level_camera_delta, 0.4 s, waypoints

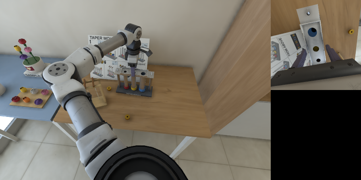R -8 493 568, 1 100 -1, -12 -1 -99, 66. Base. Head 6 50. Camera 1457, 0 77 64, 100 0 0

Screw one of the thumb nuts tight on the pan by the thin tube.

R476483502500469500500 B499500500
